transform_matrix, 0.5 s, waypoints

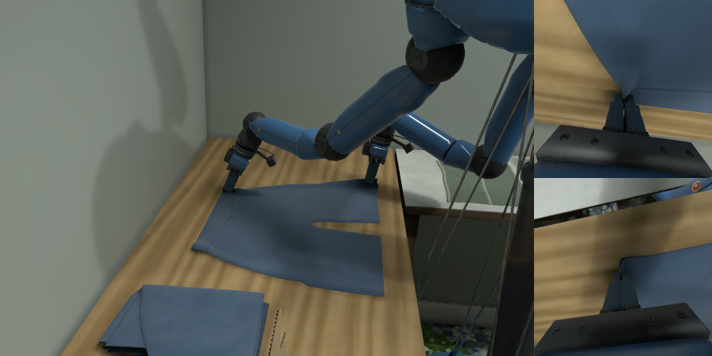R 489 -86 815, 12 12 -99, -71 71 0, 3. L 717 294 804, 28 24 -93, -65 76 0, 8. Base. Camera -633 1175 1546, 73 -55 -40, -60 -80 1
right matrix: -0.699 -0.705 0.120 0.489 -0.696 0.709 0.116 -0.086 -0.167 -0.003 -0.986 0.815; gripper: 0.003
left matrix: -0.702 -0.653 0.283 0.717 -0.607 0.757 0.243 0.294 -0.373 -0.001 -0.928 0.804; gripper: 0.008
base: 0.000 0.000 0.000

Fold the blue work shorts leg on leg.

right matrix: -0.690 -0.704 0.166 0.469 -0.685 0.710 0.164 -0.067 -0.233 0.000 -0.972 0.860; gripper: 0.000
left matrix: -0.701 -0.654 0.284 0.713 -0.606 0.757 0.244 0.297 -0.375 -0.001 -0.927 0.824; gripper: 0.004
